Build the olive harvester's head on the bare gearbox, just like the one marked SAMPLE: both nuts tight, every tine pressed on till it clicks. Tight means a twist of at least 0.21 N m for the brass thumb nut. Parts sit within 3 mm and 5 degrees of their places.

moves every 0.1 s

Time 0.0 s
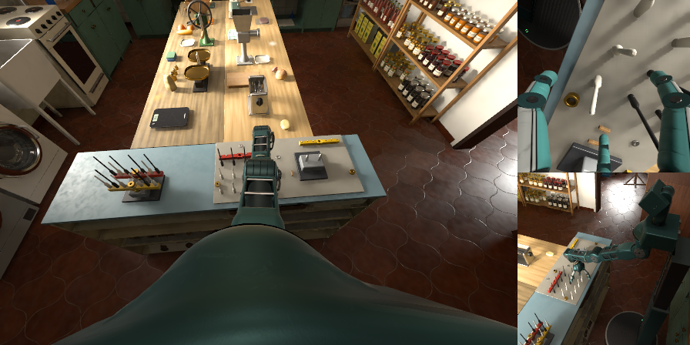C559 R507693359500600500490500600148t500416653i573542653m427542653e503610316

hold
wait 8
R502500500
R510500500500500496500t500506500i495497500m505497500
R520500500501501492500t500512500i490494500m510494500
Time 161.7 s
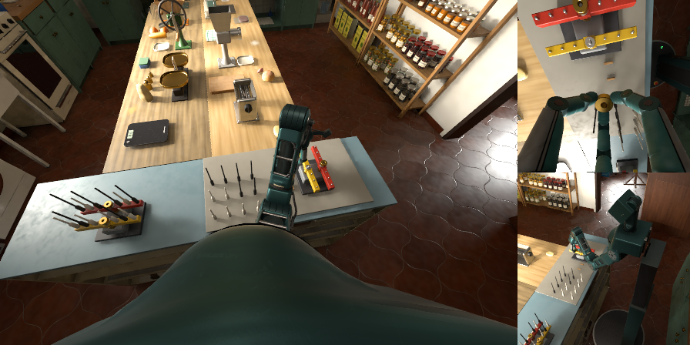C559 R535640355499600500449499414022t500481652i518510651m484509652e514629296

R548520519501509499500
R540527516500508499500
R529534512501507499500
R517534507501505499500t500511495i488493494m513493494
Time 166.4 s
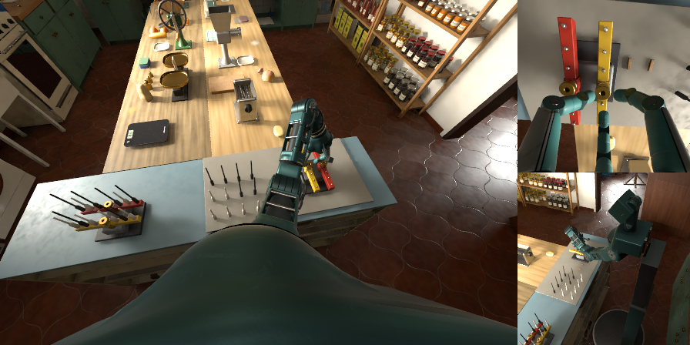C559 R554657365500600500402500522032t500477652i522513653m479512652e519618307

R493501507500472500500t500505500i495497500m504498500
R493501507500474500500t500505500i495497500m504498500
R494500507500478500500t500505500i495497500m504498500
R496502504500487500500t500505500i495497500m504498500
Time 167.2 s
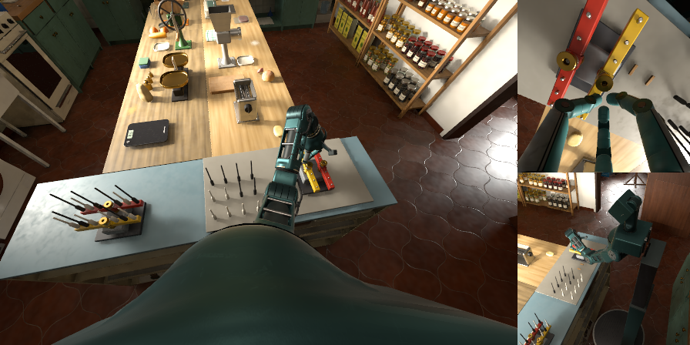C559 R550660368500600500402500480009t500489652i511506652m488507652e517622304

R500506499t500505500m504498500
R502503497t500505500i496498500m504497500
R504501497t500504500i495497500m504497500
R509500503m505497500
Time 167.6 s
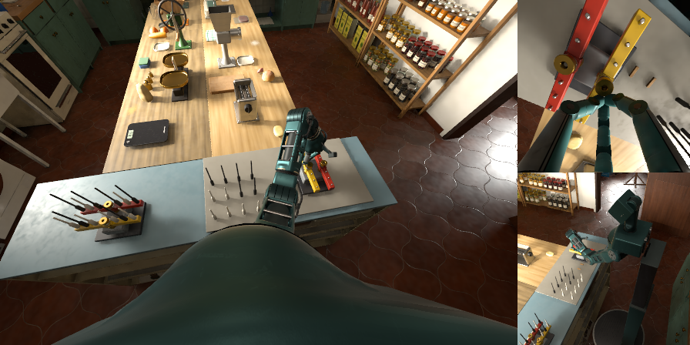C559 R551662367500600500402500480001t500493653i508505653m491505653e517623303

R515500508i497498499m502499499
R521500504t500508496i491495494m508495495
R524501495t500513493i485491490m514492491
R519502485t500519489i479488484m522488485
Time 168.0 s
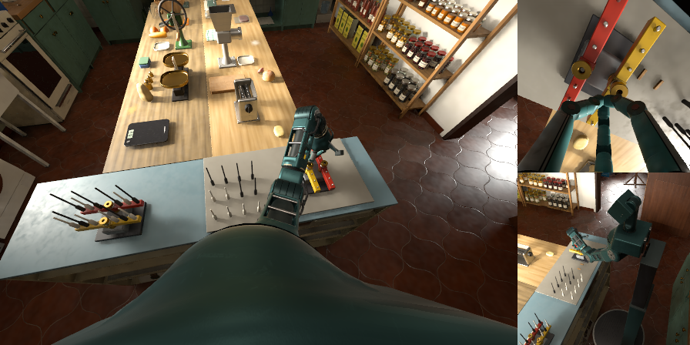C559 R559662369500600500402500481000t500493653i506503653m493504653e521620304

R510502479t500519489i479488485m521488485
R503501477
R499501479
R493501482
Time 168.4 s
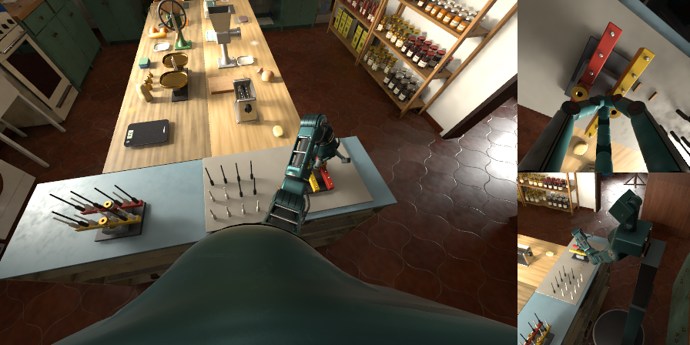C559 R561662361500600501402500481000t500494653i506503653m494503652e521625299

R485502485
R480502493
R477502502
R476502508
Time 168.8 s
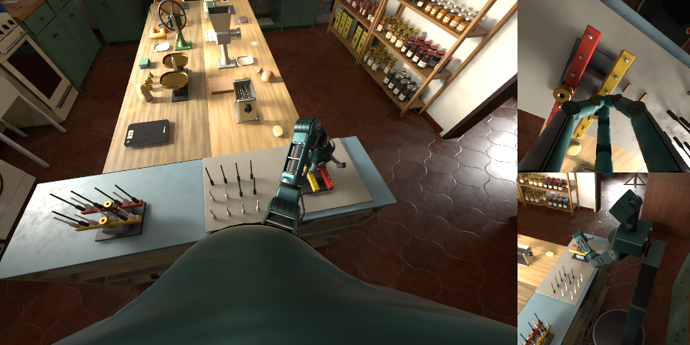C558 R555662357500600500402500481000t500494653i506503653m494503652e518629296

R478502512
R485502517
R493501523
R504501522
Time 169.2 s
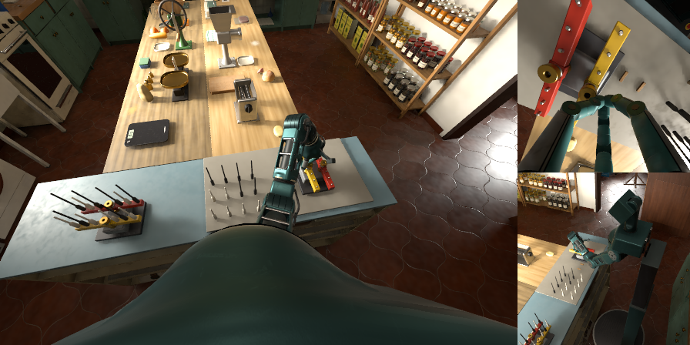C558 R549662363500600500402500481000t500494653i506503653m494503652e516627300

R513501519
R519501516
R521500512
R522499504
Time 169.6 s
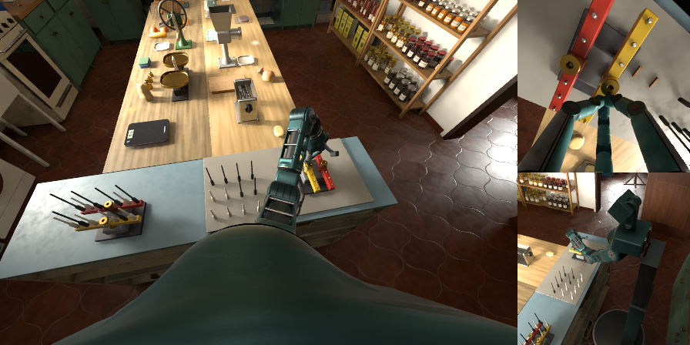C559 R554662369500600500402499480000t500494653i506503653m494503652e519621304

R522501494
R516502485
R509502480
R504502477500500500500
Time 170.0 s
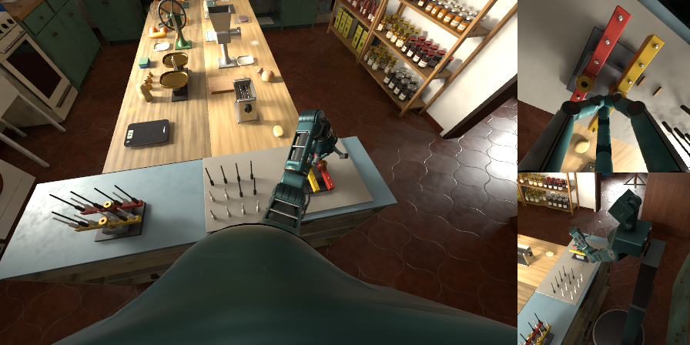C559 R561662365500600500402500481000t500494653i506503653m494503652e521622302

R500502478
R493501481i479488484
R485502485
R480502494
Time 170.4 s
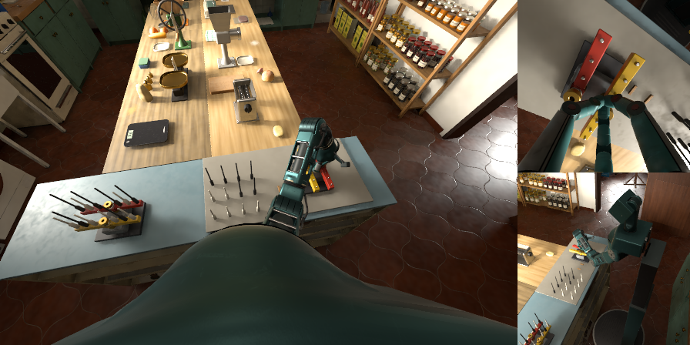C559 R559662357500600501402500481000t500494653i506503653m494503652e519628296

R477502503
R476502509
R478502511
R487501508
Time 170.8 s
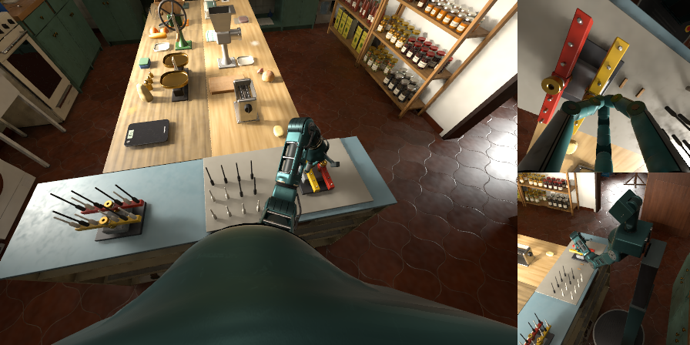C558 R551662358500600500402500481000t500494653i506503653m494503652e516629297

R495501505
hold
hold
R499500509
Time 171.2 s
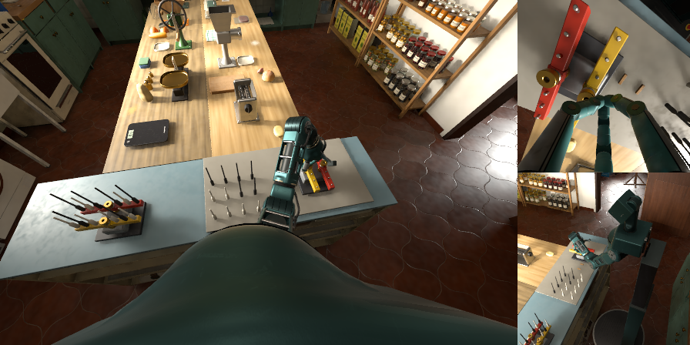C559 R549662359500600500402500481000t500494653i506503653m494503652e515629297

R499500518
R505500521
R514501519
R519501516
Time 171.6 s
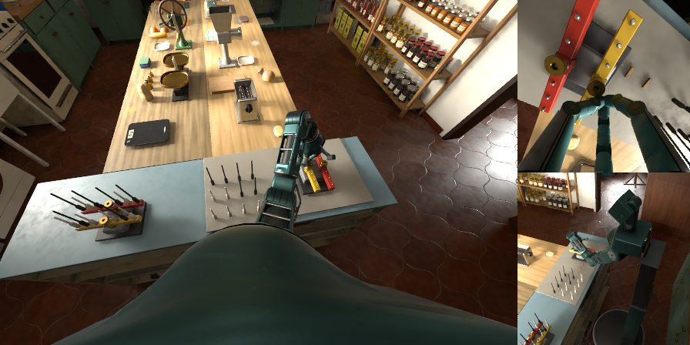C559 R551662366500600500402500481000t500494653i506503653m494503652e517624302

R521500512
R522500504
R522501494
R516502485
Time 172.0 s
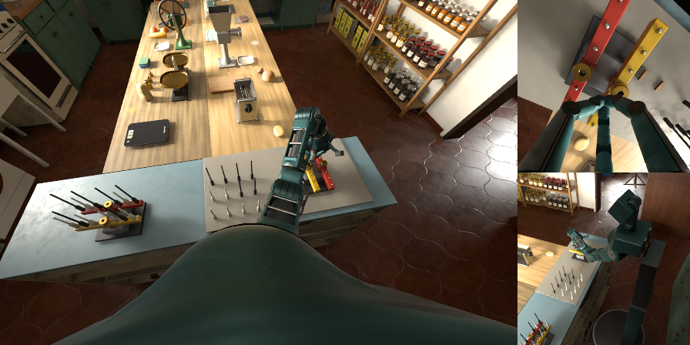C559 R559662369500600500402500481000t500494653i506503652m494503652e521620304

R508502480i479488485
R503502478
R500502478
R494501480
